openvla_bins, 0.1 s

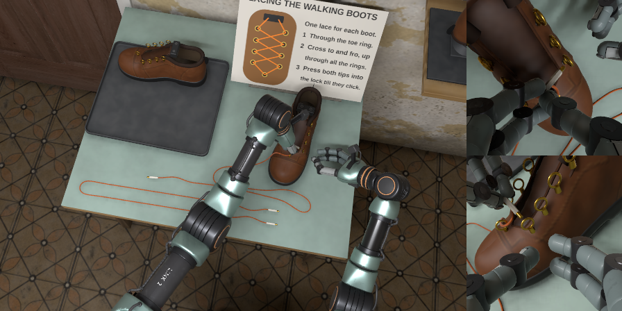R 245 7 1388, -67 -31 68, 73 -45 51, 8, tips 0 -13 146, 12 12 146, -12 12 146. L 156 -30 1374, 27 31 91, 46 80 -40, 0, tips 0 4 146, 12 -7 148, -12 -1 147. Base. Camera 2144, 1 -36 -93

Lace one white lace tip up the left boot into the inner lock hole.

127 128 128 130 128 129 17 128 128 128 128 128 128 128 128 128 128 128 128 128 128 128 0 128 128 128 128 128 128 128 128 128 128 128 128
